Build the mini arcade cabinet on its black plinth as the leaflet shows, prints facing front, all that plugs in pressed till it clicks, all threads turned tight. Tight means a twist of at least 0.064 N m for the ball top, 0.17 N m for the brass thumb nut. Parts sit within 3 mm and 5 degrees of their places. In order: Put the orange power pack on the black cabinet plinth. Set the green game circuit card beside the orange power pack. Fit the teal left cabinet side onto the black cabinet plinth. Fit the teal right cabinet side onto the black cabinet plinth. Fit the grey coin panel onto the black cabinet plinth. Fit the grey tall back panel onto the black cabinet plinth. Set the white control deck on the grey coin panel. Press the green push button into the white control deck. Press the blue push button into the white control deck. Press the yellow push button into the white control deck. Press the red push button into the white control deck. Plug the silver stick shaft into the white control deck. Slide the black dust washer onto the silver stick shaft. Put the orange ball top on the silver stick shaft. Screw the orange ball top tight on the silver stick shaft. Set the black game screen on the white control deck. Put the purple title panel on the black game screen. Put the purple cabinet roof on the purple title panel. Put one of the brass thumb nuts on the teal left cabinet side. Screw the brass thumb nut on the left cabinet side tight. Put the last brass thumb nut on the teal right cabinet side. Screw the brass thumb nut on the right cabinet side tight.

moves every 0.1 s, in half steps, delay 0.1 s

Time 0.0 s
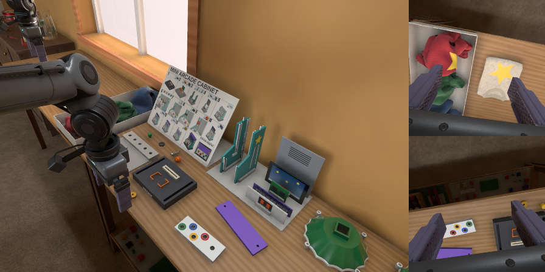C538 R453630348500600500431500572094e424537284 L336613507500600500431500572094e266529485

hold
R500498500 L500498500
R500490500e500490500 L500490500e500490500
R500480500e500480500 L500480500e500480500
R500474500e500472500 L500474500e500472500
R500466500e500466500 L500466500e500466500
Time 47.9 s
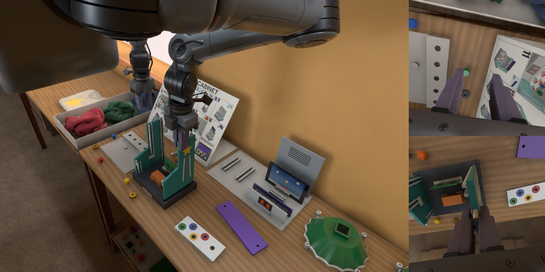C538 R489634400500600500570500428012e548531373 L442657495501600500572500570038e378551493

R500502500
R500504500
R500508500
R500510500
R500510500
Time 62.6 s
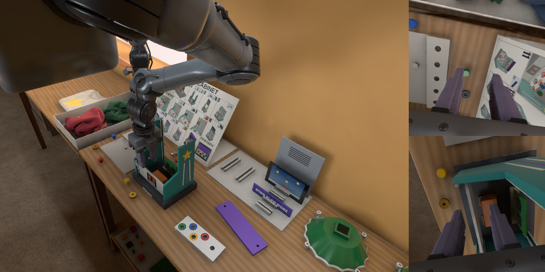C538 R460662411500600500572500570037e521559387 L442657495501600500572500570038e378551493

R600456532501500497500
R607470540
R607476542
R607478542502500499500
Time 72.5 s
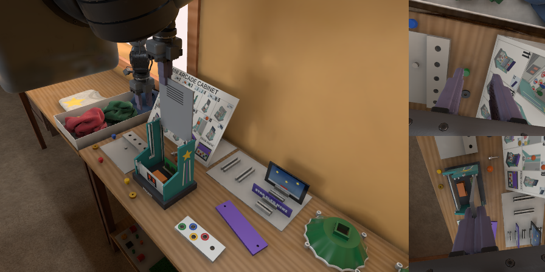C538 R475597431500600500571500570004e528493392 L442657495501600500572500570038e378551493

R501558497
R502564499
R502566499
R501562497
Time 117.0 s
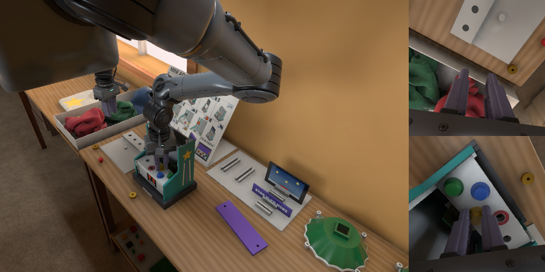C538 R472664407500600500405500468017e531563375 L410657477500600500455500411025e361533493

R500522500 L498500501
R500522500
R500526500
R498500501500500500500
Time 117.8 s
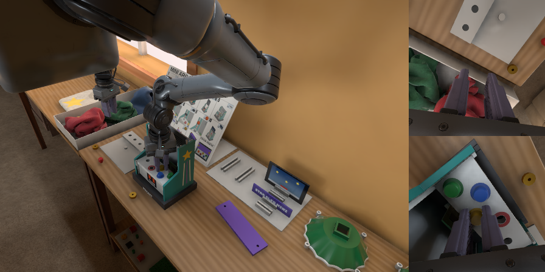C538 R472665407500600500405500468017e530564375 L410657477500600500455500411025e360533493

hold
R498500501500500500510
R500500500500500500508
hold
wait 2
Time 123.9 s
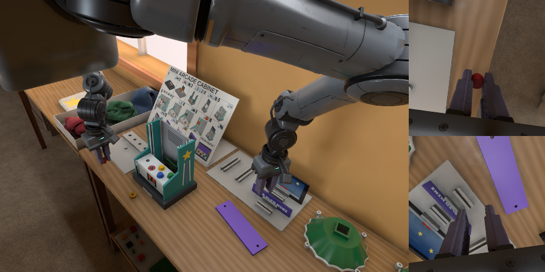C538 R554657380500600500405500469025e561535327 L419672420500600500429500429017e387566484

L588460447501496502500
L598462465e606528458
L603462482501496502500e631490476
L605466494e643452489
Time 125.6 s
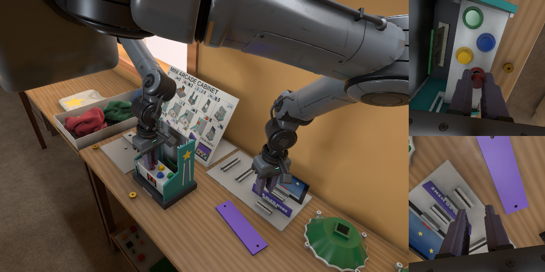C538 R554657380500600500405500469025e561535327 L463661408500600501433500425017e435565471

L500510500
L500510500
L500512500
L500512500
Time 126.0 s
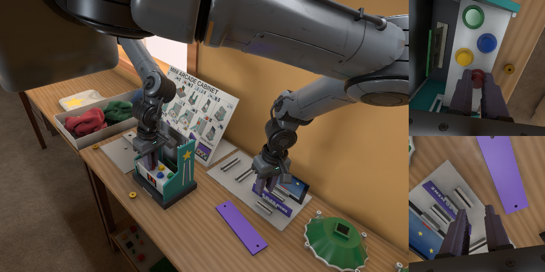C538 R554657380500600500405500469025e561535327 L463663408499600500433500425017e435566470

L500514500
L500518500
L500520500
L500518500
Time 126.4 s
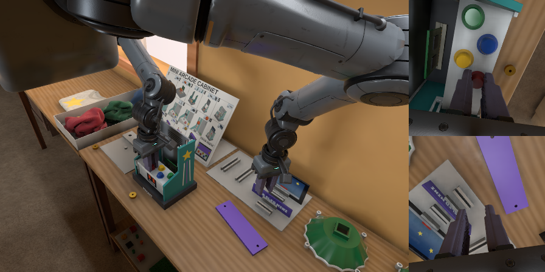C538 R554657380500600500405500469025e561535327 L463665408499600500433499426017e434567470

L500522500
L500526500
L501500497500500500500
L499500498
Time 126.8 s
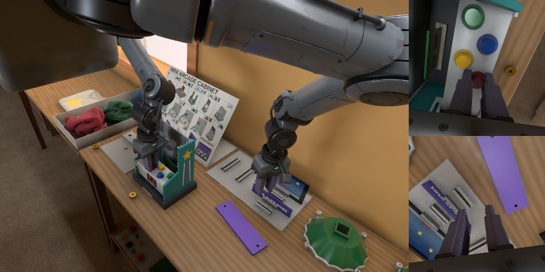C538 R554657380500600500405500469025e561535327 L463665408500600500433500426017e434567470

hold
hold
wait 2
L500500500500500500510
L500500500501500502508
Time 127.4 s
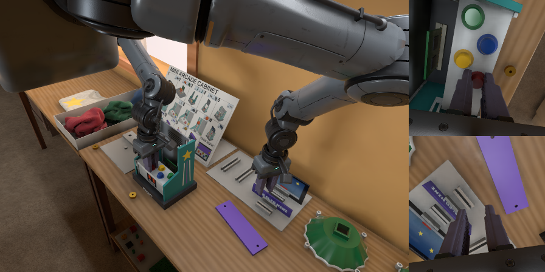C538 R554657380500600500405500469025e561535327 L463665408500600500433500425017e434567470

hold
L498500501500500500500
hold
hold
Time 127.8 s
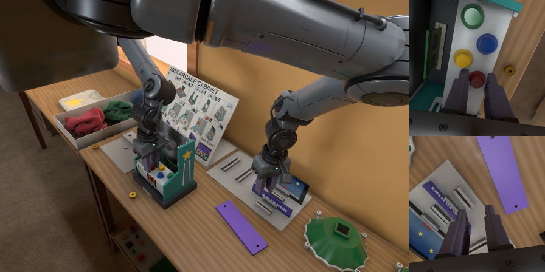C538 R554657380500600500405500469025e561535327 L463665408500600500433500425025e434567470

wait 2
L502472499500498500500
L502440499500496500500
L503416501500488500500e533444519
L501402504500478500500e555412521
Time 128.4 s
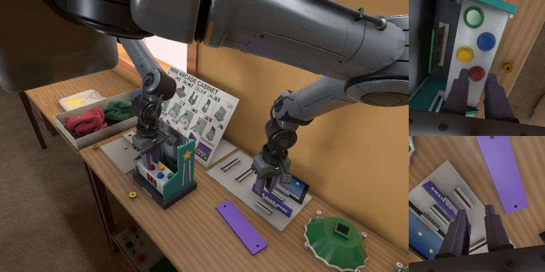C538 R554657380500600500405500469025e561535327 L463660408500600500434500425025e435564471

L506398513500472500500e557390522
L509402529501466502500e544380526
L520416552501462502500e519378534
L531438572501460502500e483408545
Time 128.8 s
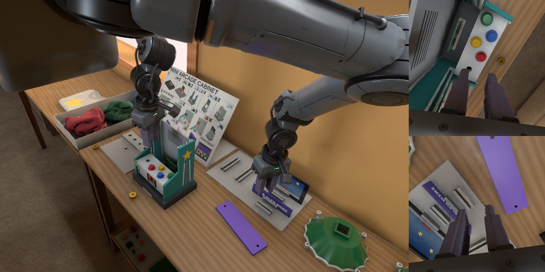C538 R554657380500600500405500469025e561535327 L464639410500600500448500414025e446542477

L538464589498458501500e452448548
L540488596498456501500
L541500598500456500500
L543506598500454500500
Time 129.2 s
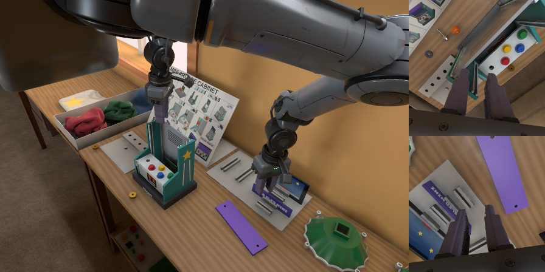C538 R554657380500600500405500469025e561535327 L472627430500600499482499402025e438528487

L541520598500454500500
L535538592502454499500
L524564570502454499500
L512588546500454500500
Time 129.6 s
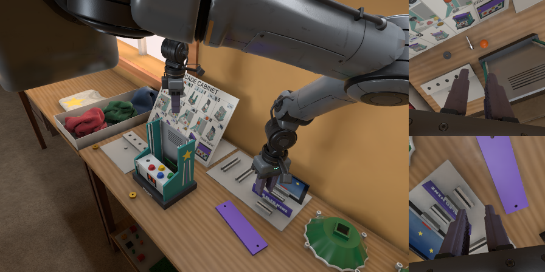C538 R554657380500600500405500469025e561535327 L481632451500600500518500402025e430529491

L499602517500456500500
L489606497502460499500
L485608486501464497500
L482606483501466497500
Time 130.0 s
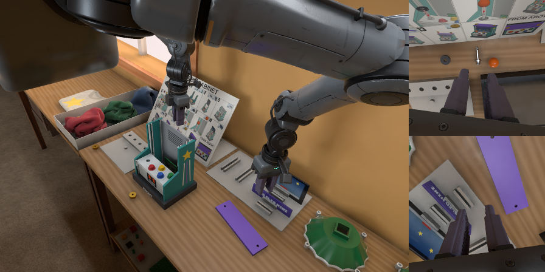C538 R554657380500600500405500469025e561535327 L482653457499600499550500413025e429543488

L482600483502470499500
L486588483500478500500
L490570488499484498500
L494550494499490498500
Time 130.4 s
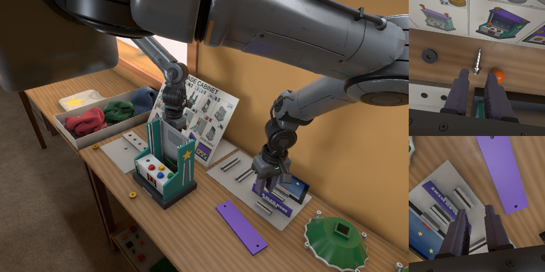C538 R554657380500600500405500469025e561535327 L478675454499600500568500427025e428558481

L497526497
hold
hold
hold
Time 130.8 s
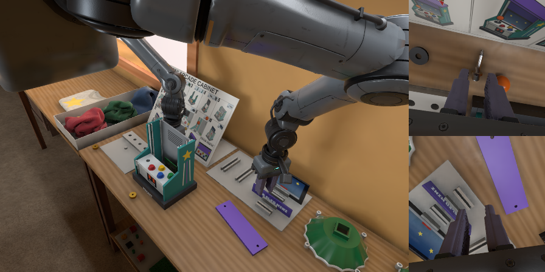C538 R554657380500600500405500469025e561535327 L477682452500600499571500430025e428562478

L500512500500506500500
L502526499502510499500
L500528500502508499500
L498522501
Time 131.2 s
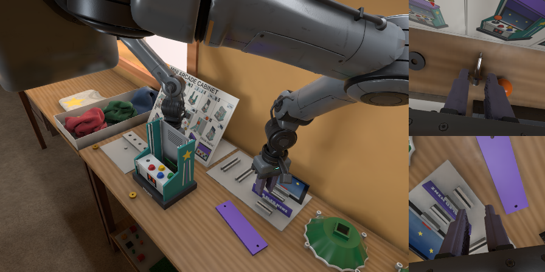C538 R554657380500600500405500469025e561535327 L478685453500600500569500427025e429564476

L501512502
hold
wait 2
L500500500500500500475
hold
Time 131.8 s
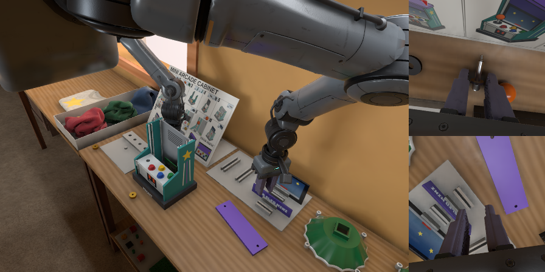C538 R554657380500600500405500469025e561535327 L478688453500600500567500426025e430565475

hold
hold
hold
hold
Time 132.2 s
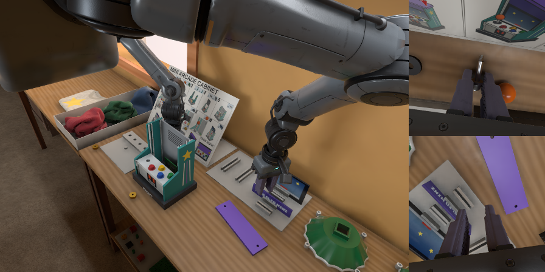C538 R554657380500600500405500469025e561535327 L478688453500600500567500426016e430565475

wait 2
L487488512500512500500
L473476529500526500500
L459478550501544502500
L451488557499560503500
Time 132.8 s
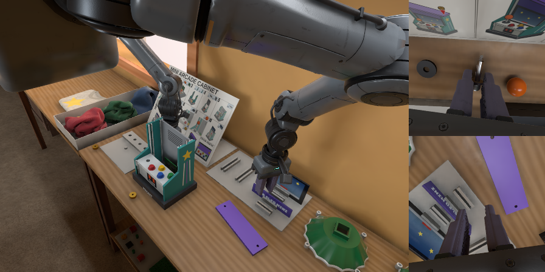C538 R554657380500600500405500469025e561535327 L474685457500600501556500417016e427562478

L447494558498568501500
L449496558500570500500e455480531
L454498554500570500500e449494524
L453502552500570500500e454492521
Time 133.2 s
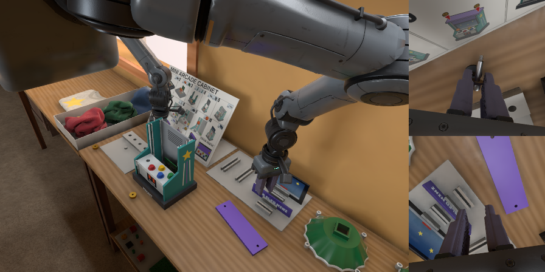C538 R554657380500600500405500469025e561535327 L462684470500600500507500400016e420555486

L455500552500572500500e458488519
L453500552500572500500e455492516
L452502555500572500500e454492514
L451504557500570500500e455494512
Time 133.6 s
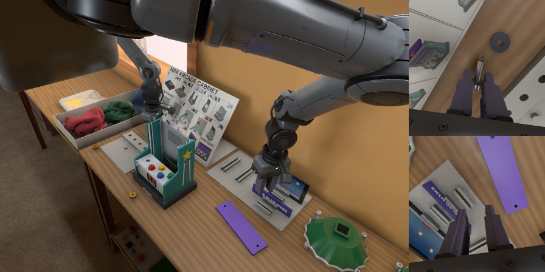C538 R554657380500600500405500469025e561535327 L453684480500600500460500408016e410553490

L449506558500564500500
L452510555500556500500
L466516540500538500500
L482520522500522500500
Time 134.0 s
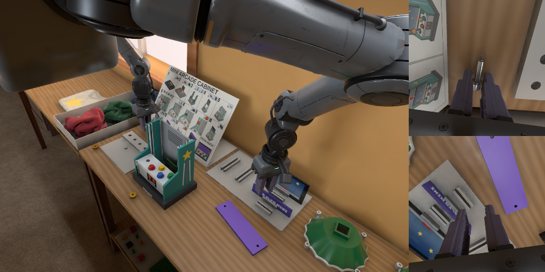C538 R554657380500600500405500469025e561535327 L442685493500600500421500438016e403551493

L492514509
L497504503500502500500
hold
L500500500
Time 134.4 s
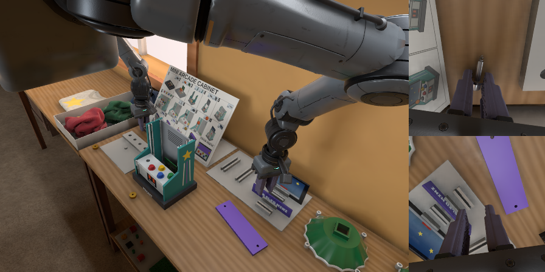C538 R554657380500600500405500469025e561535327 L439688496500600500416500446016e404552492

L502500499500500500511
hold
L500500500
hold
hold
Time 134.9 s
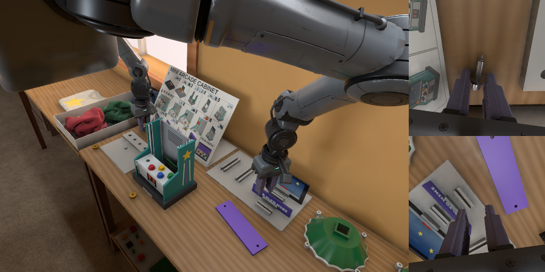C538 R554657380500600500405500469025e561535327 L440688496500600500416500446027e404552492

hold
hold
hold
hold
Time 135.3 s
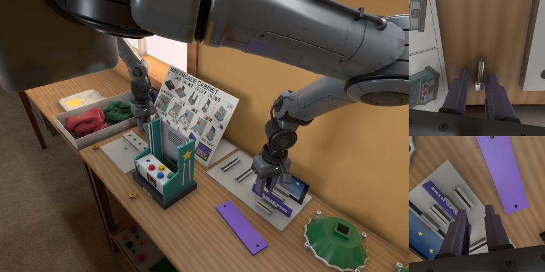C538 R554657380500600500405500469025e561535327 L440688496500600500416500446027e404552492

hold
hold
hold
L500478500506500505497
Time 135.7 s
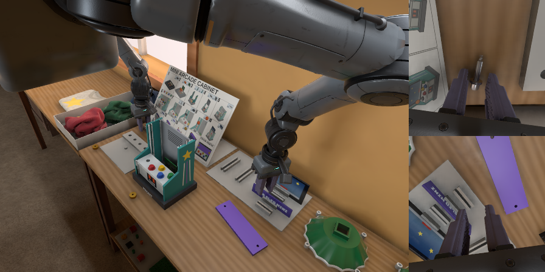C538 R554657380500600500405500469025e561535327 L439688496500600500416500446027e404552492

L500460500513500508500
L501460502531498520500
L501470496545498530500e553516483
L507478489553498536500e579546459
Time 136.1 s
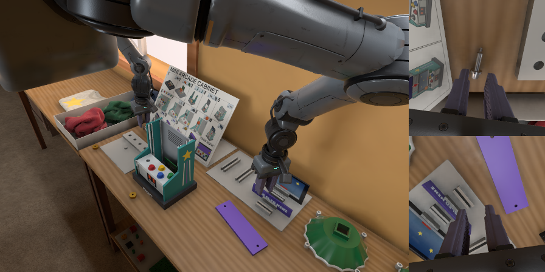C538 R553657380500600500405500469025e561535327 L439682497492599512416500446024e406549493

L505482490556498537500e605560434
L509488489552500534500
L508496487547500531500
L505506488535498525500
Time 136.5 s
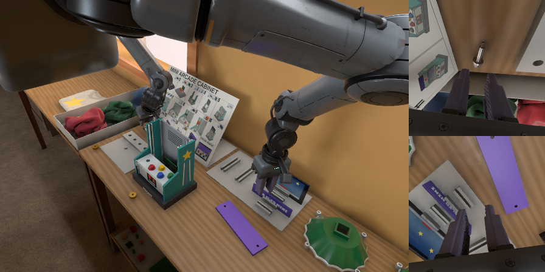C538 R554657380500600500405500469025e561535327 L441678495468581549416500445024e425560481

L502514493524498516500
L498510501
hold
hold
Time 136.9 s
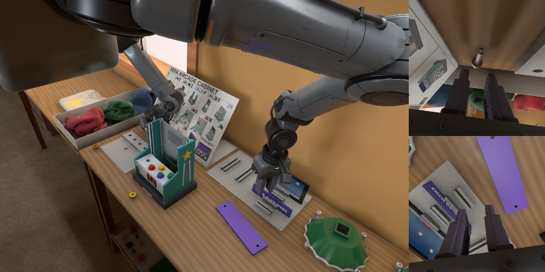C538 R554657380500600500405500469025e561535327 L441679493459567562417500444024e436571465

hold
hold
hold
L503516501501504502500
